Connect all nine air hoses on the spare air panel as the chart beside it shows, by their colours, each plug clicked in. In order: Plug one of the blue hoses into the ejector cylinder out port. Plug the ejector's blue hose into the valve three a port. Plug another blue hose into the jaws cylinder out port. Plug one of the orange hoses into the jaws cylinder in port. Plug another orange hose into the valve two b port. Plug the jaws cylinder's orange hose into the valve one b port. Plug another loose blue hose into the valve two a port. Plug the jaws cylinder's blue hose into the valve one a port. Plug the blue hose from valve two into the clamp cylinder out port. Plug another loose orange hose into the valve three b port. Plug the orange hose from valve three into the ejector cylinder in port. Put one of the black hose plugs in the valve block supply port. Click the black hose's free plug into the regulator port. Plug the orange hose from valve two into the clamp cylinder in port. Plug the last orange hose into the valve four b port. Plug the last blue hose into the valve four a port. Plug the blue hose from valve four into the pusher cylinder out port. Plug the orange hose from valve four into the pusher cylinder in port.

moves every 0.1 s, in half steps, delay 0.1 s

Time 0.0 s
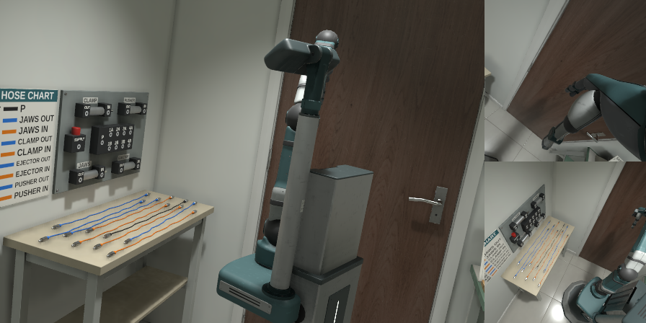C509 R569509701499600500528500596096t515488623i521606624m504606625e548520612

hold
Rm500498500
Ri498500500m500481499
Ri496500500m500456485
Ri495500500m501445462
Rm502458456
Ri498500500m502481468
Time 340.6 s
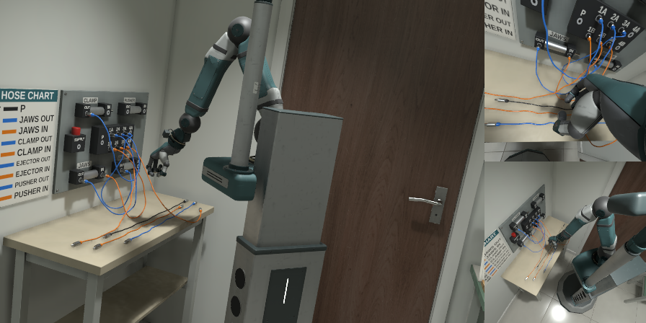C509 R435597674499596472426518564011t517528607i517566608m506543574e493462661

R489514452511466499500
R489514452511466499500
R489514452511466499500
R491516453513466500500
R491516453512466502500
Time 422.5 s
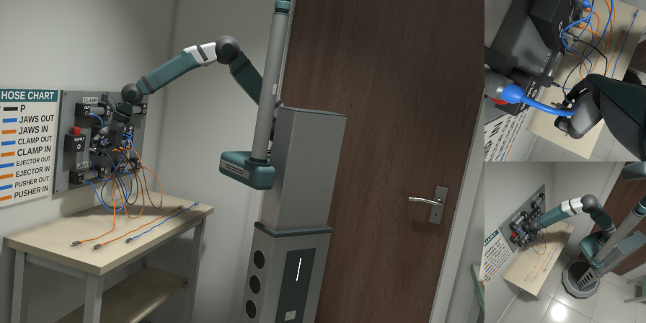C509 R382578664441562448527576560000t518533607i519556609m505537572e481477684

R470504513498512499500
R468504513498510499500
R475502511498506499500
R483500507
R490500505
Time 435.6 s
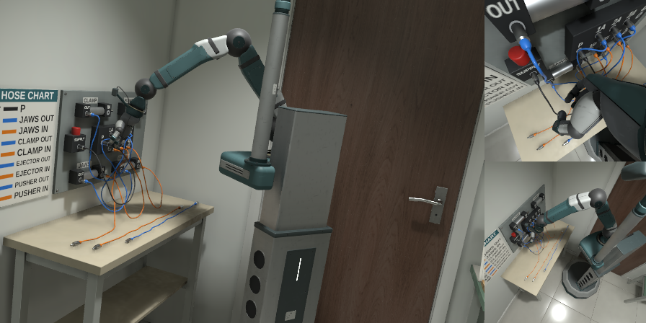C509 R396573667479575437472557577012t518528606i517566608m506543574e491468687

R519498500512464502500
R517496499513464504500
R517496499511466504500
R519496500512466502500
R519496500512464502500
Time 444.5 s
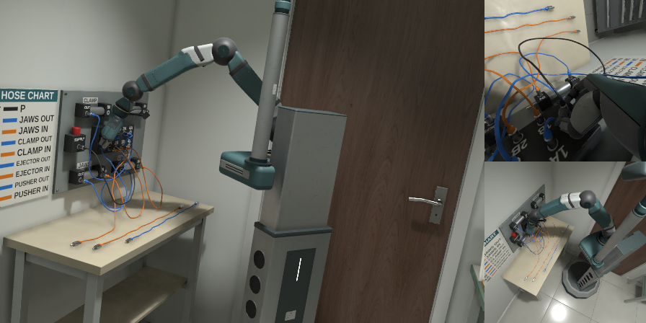C509 R382578702463571560478556420002t518534606i519557608m506544568e480478694

Rt501515492m500500497
Rm499496501
hold
Rm499497503
Rm500498503
Rm500498503
Rm500498503
Rm500498503
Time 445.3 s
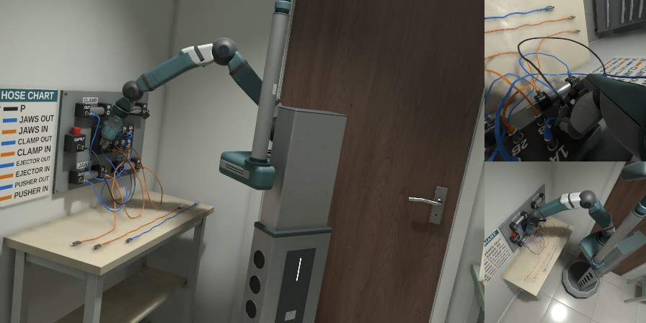C509 R382578702463571560478556420000t518534606i519557608m506538571e480478694

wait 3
R505500497
R509500497
R515500494
R520500492
R532500487
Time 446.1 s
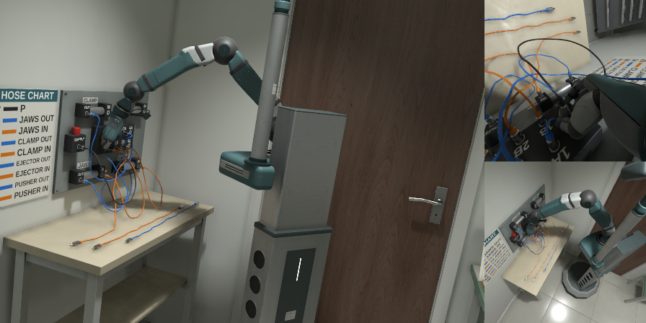C509 R384578701463571560478556420000t517534606i519557608m506537573e482476693

R546502484497500501500
R565502477
R574502474497500501500
R566502478
R548502482498502499500
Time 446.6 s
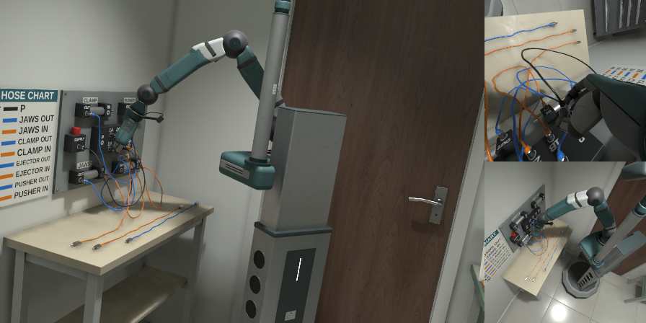C509 R400579696462572559477554419000t517534606i519557608m506537573e492468691

R525502489
hold
hold
hold
hold
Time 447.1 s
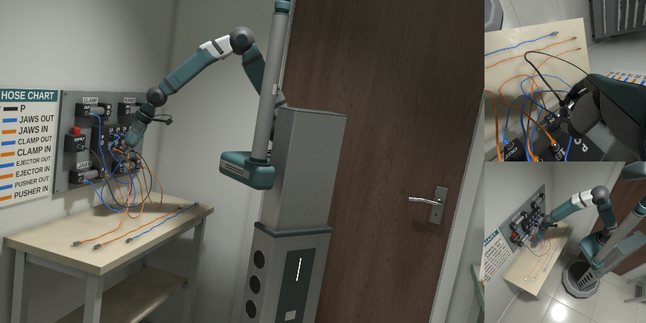C509 R404579694463572558477553419000t517534606i519557608m506537573e494466691

R500500500500500500500
hold
hold
hold
hold
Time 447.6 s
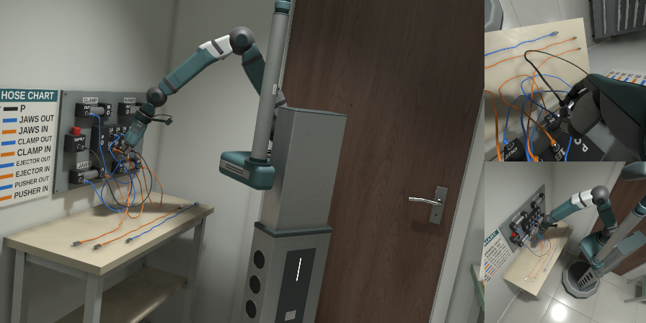C509 R404579694463572558477553419000t517534606i519557608m506537573e494466691

hold
hold
hold
R490490499499504497500
R477482499497508497500
R460474499496512494500
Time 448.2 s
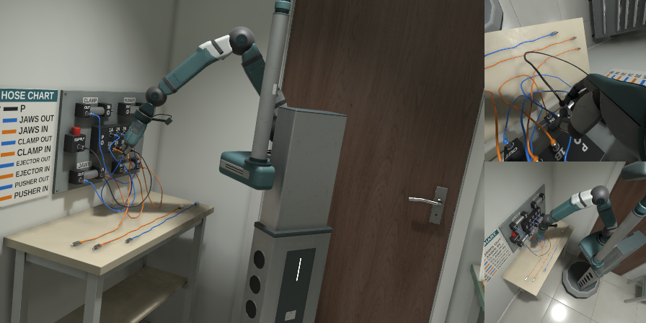C509 R403578694465573558476553419000t517534606i519557608m506537573e493467691

R447472501494514494500
R444480509497512497500
R453492514498506499500
R473498510500502500500
hold
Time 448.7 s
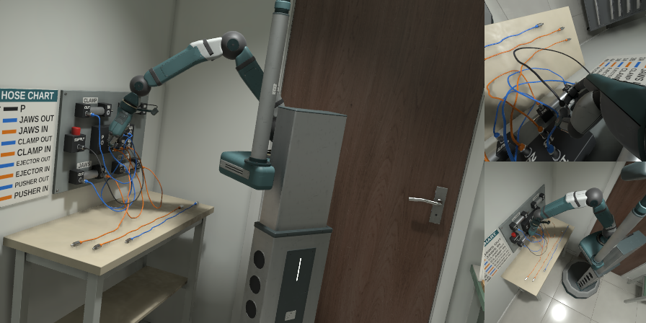C509 R390573696473576559470551420000t517534606i519557608m506537573e486472692

hold
hold
hold
hold
hold
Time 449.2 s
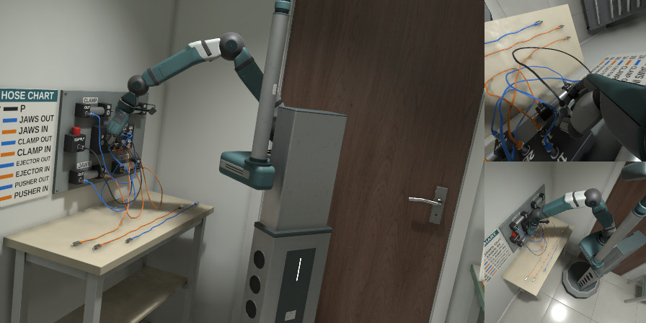C509 R390573696473576559470551420000t517534606i519557608m506537573e486472692

hold
R487504506498504499500
R474508514499506497500
R475514519499506497500
R483518520
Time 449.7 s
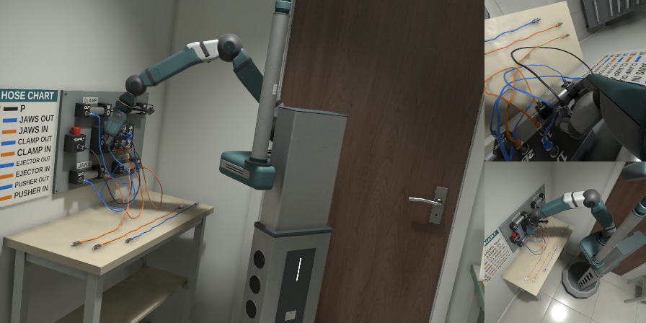C509 R386575698475577559468551420000t517534606i519557608m506537573e482476692

R492516516500502500500
R496510511
R496506505
R495502503
R495500503
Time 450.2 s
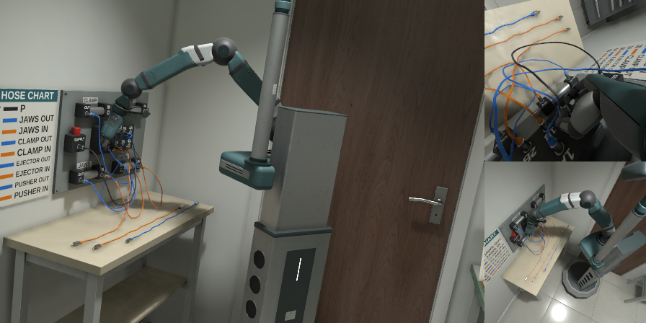C509 R384578701476577560467551421000t517534606i519557608m506537573e480478693

R495500503
R495500503
R495498503
R497498503500500500500
hold
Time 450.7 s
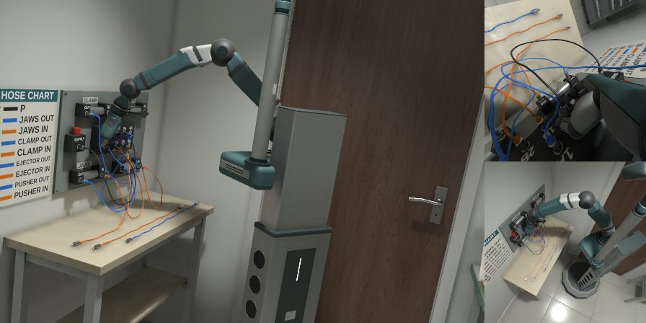C509 R383578701477577560467552421000t517534606i519557608m506537573e479479694

hold
hold
R497498501t501503499i500496498m501507501
Rt501511494i501489493m501506500
R492498504t502519489i503482488m501503498
R490498505t503521487i505479486m500500497
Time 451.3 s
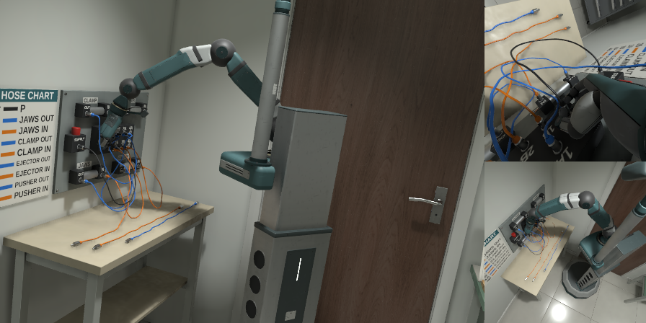C509 R383578701477577560467552421000t518534606i518558608m507542573e478479694

R489498507m500500497
R487498506500500500500i505479485m500500497
Rm500500497
Rm500500497
R497496503
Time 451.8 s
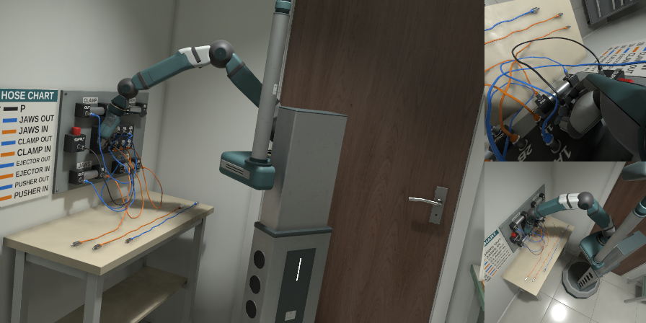C509 R382578702477577560468552421000t519535606i518558609m507542568e478480694

R500496500t501520488m500500497
hold
hold
R500498500t501516491i504483489m500501499
Rt500505498i501494497m500501500
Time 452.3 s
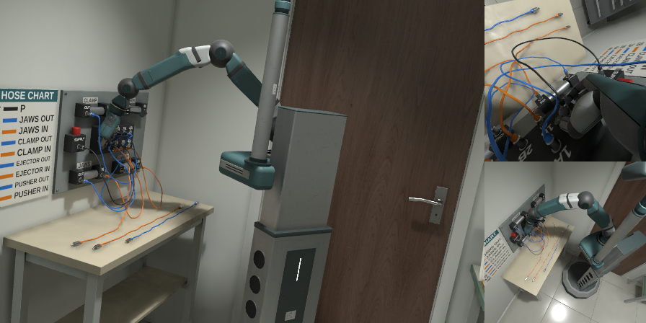C509 R382578702477577560468552421000t519535606i518558609m507542565e478480694

Rt500499500i500501500m500500501
Rt500497500i500503500
R504502499t501495502i500504500
R511504497
R514502496t500498500
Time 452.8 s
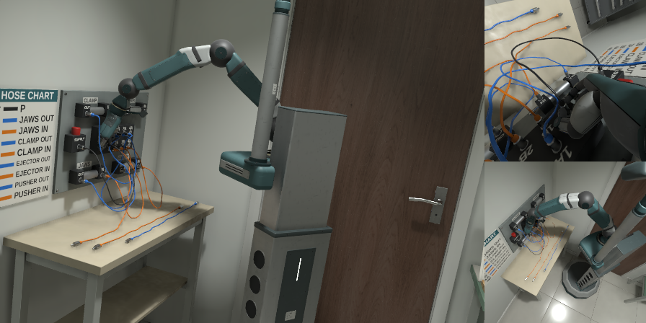C509 R383578702476577560467552421006t519531608i518562609m507542566e479479694

R514502496t499501498i499501499m500500504
Rt499501499i500501499m500501506
R503500499m500501506
Rt499500500m500501505
hold
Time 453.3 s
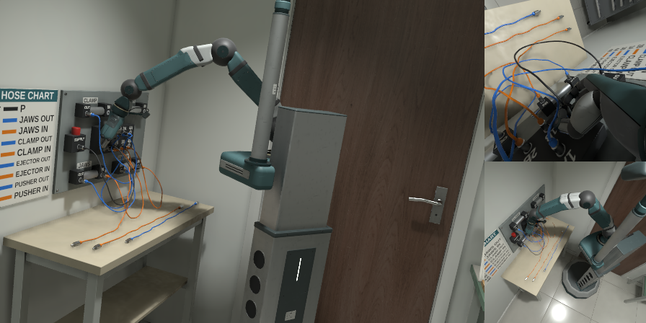C509 R385579701477577560468552421007t518531606i518563608m507543572e480478693

Ri500499500
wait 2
Rt500505500i500495500
hold
Ri500495500
R500498500t500497500i501494500
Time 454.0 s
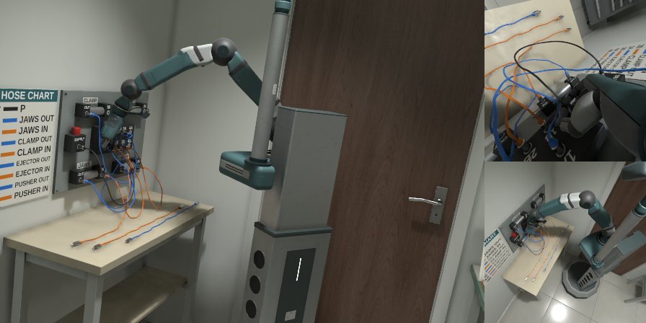C509 R385579701477577560468552421001t518535607i518558608m507543574e480478693

Rt500499499i500498499
Rt501503497i501495496m500501498
Rt501509496i501494495m500500497
Rt501509496i502493495m500500497
Rt501510496i502491495m500500497
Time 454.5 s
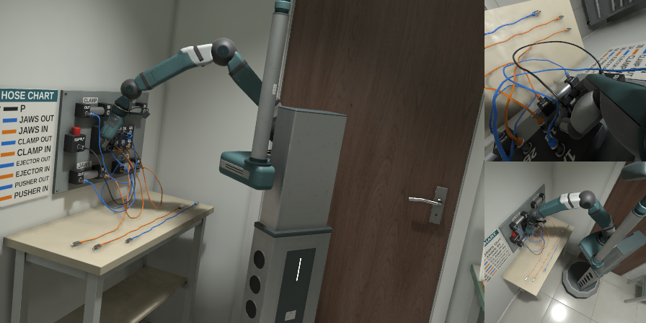C509 R385579701477577560468552421001t518534606i519557608m507543571e480478693

Rt500507497i501493496m500500497
Rt500503499i500496498m500500497
Rm500500497
Rm500500497
R497498503m500500497
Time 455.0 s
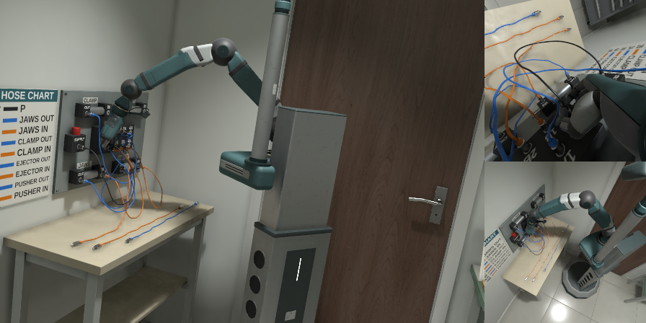C509 R385579701477577560468552421000t518535606i518557608m507543567e480478693

R494498504
R494498504t500504498i501495497m500501498
R492498504t500505498i501494497m500501498
Ri501493496
Rt500507498i501492496m500501499
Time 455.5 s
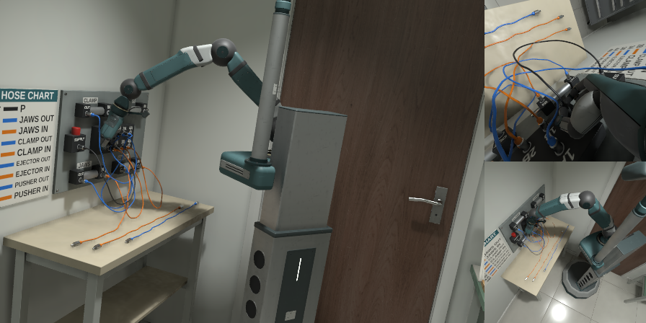C509 R384578701477577560468552421001t518535605i518557608m507544563e479479693

Rt501507497i502491495
Rt501508497i502490495
Rt501510495i503489493
R494498506t501515492i503484490
R490500509t501516491
R487500508i498485490
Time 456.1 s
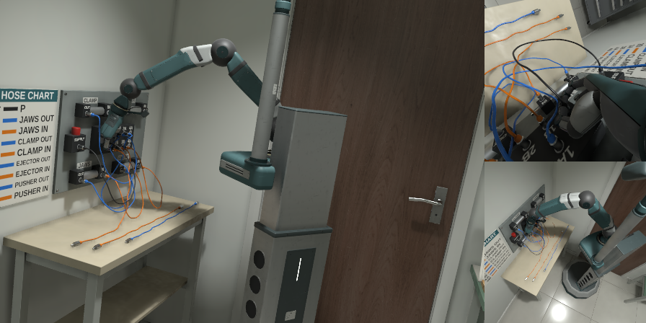C509 R384578702477577560468552421000t519536605i521555607m507545563e479479694

R482498509
R480498510
R478496509
R487496506
R493494502
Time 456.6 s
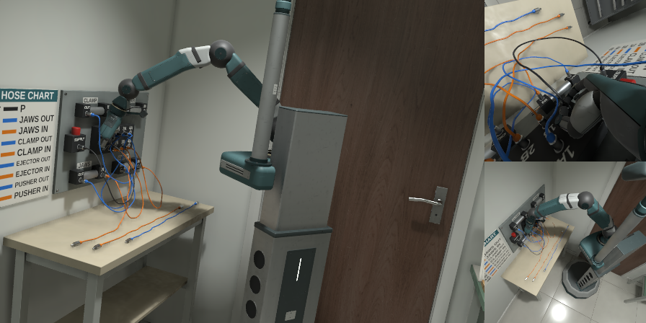C509 R383579702477577560468552421000t519537604i520556608m507545563e478480694

R493496502
hold
R493496502
hold
hold
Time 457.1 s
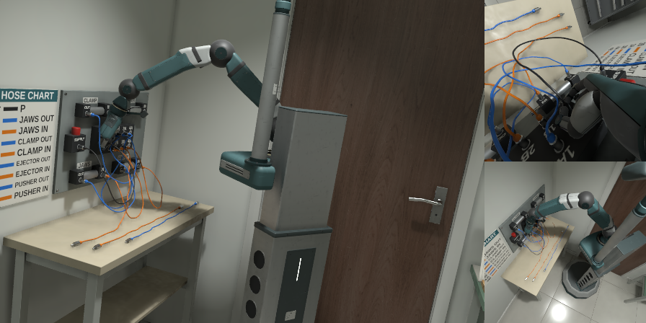C509 R383579702477577560468552421000t518537604i519556608m507545563e478480694

R500496500
R505496497t501512494i502486492
R506496496t501511495i502488493
Rt502510495
Rt502510495i502489493
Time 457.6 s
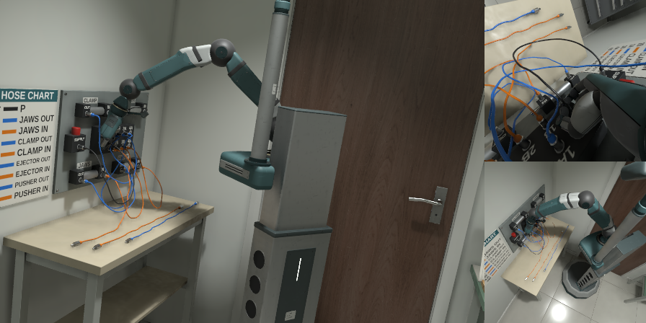C509 R383579702477577560467552421000t517536605i518556608m507545563e479479694

Rt502509495
Rt501507497i501492495
Rt500502499i497497498
Rt500499500i496501500
Rt500497501i498503500
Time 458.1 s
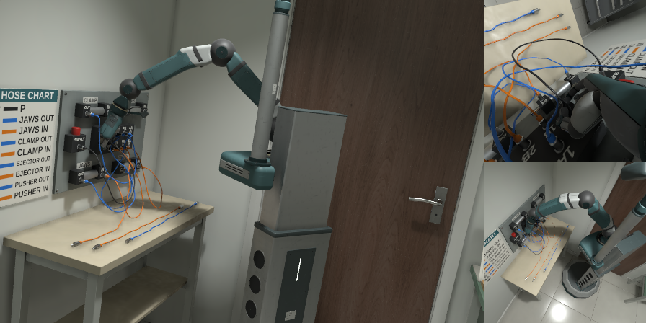C509 R383578702477577560467552421001t517535606i519557609m507545563e479479694

Rt500495501i499505500
Rt500491501i498510498m500499505
Rt500493501i499508499m500499506
Rt501498500i500504499m500500506
Rm499500506
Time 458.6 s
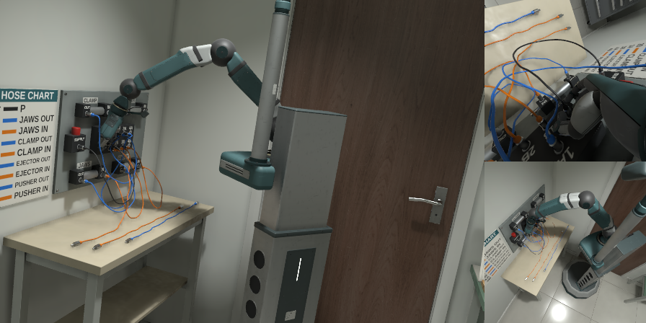C509 R383578702477577560468552421014t517527607i517566608m507544568e479479694

Ri500499500m499499505
R500498500m500499504
R504490493500498500500m500500502
R510482484
R525478477499498502500
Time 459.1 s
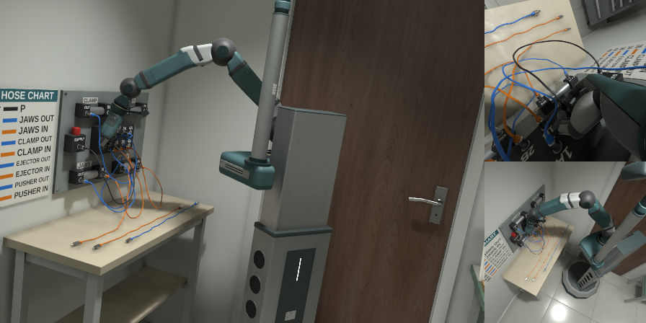C509 R384577701476577560468552421012t518528606i517566608m506543574e479478693

R544482470497498501500
R565488463495506503500
R580494455490516505500
R582500450485522508500
R578506444481528506500
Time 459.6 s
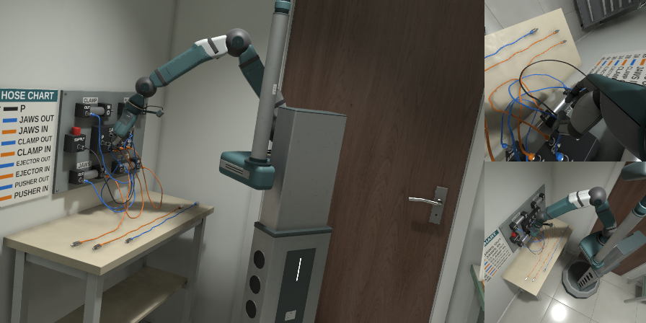C509 R402574689477580556459544420012t518528606i517566608m506544574e494466690

R571512433478528508500
R563520424477526507500
R551530416475526506500
R534536410473526506500
R515542410472524503500
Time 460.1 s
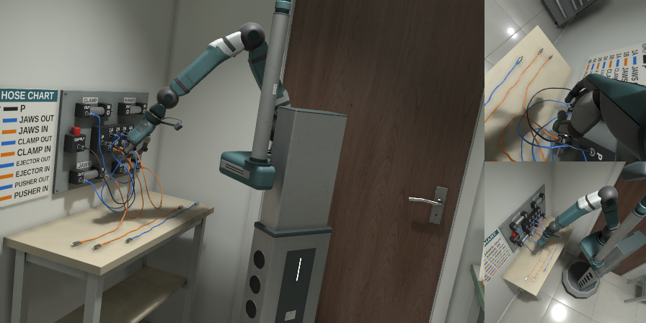C509 R417580671484589543438525425012t518528606i517566608m506544574e501462686

R500548411472524503500
R486550415472524503500
R477548423472524503500
R471548429472524501500
R463546433472524501500
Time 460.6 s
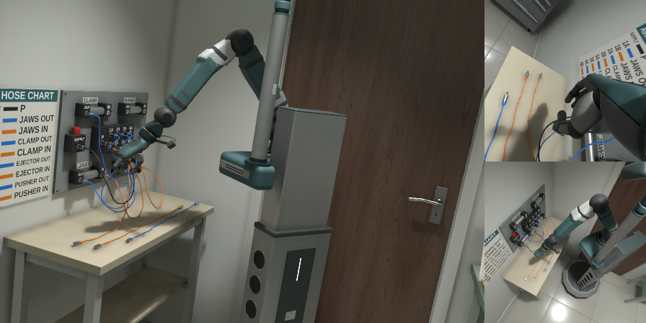C509 R414594647490598520420504440012t518528606i517566608m506544574e490471675

R460546438472526501500
R458546444472526501500
R456544449475524500500
R455540453477520501500
R460534461485512501500
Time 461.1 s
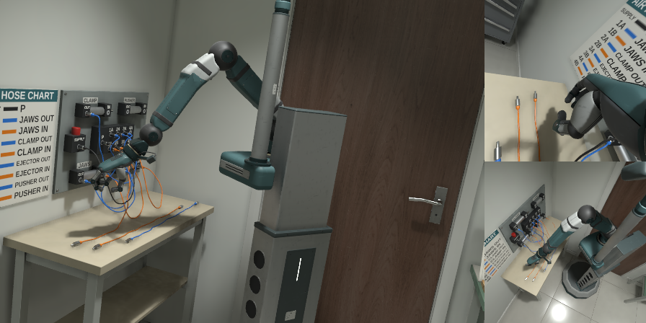C509 R402606631493600497408492461012t518528606i517566608m506544574e479485668

R469526473
R482514485
hold
hold
hold
B496500500
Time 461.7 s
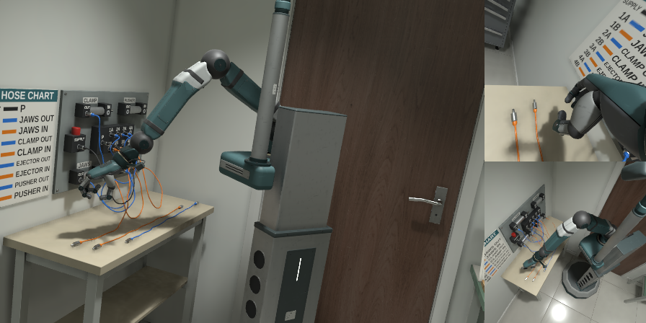C509 R398610627492600495408491462012t518528606i517566608m506544574e476490665

B484500500
B469500503
R504498495 B456499511
B448498513
B446498510
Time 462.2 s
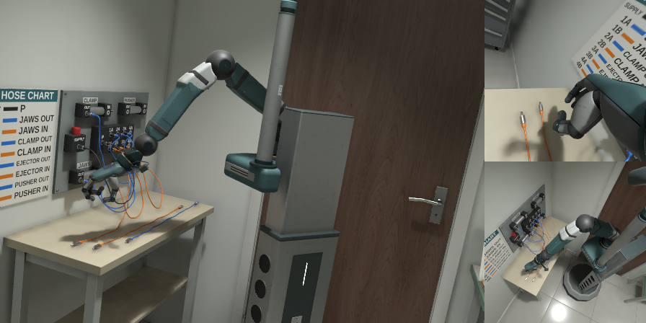C509 R405610617492600495407491464012t518528606i517566608m506544574e486490651

B451498508
B462498507
B477498505
hold
hold
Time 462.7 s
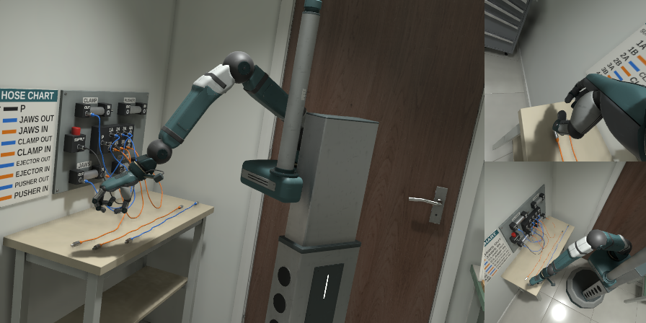C509 R418610597492600495408491462012t518528606i517566608m506544574e496490636

hold
hold
hold
hold
hold
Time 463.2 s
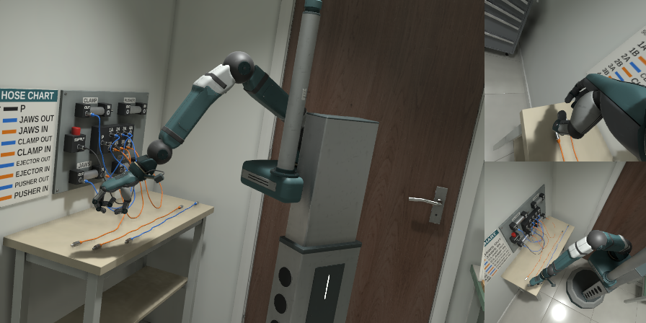C509 R417610598492600495408491462012t518528606i517566608m506544574e495490636

hold
hold
R493506515498504499500 B500500500
R487514527496510501500
R485518533492516499500
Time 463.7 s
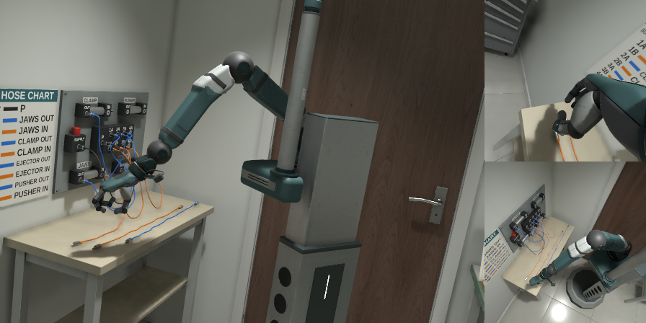C509 R416611600492600494407491464012t518528606i517566608m506544574e494491637

R484518535485522499500
R482518536481526500500
R480520540479528499500
R480522540478528501500
R480522540478528501500
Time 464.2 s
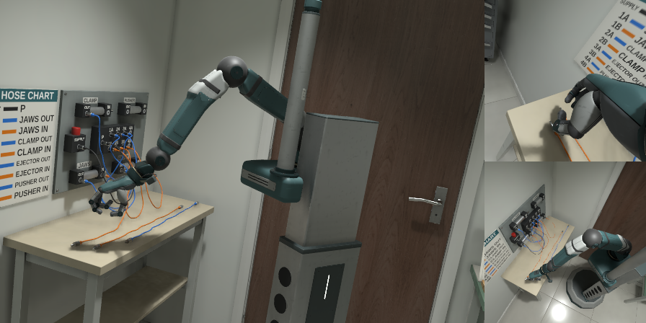C509 R411616609490598481401488488012t518528606i517566608m506544574e489496642

R478522539478528501500
R478524539478528501500
R477524537478528501500
R477524537476526502500
R477526537476526502500
